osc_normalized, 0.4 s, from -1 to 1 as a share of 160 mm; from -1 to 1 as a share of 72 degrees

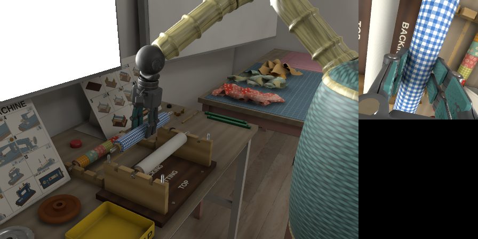R 662 123 921, 10 1 -99, 99 11 10, 41. Base. Camera 19 851 1394, 52 -75 -41, -81 -58 4

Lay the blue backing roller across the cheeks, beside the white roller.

[-0.045, -0.008, -0.093, -0.003, 0.013, 0.000, 0.48, 0.000, 0.000, 0.000]
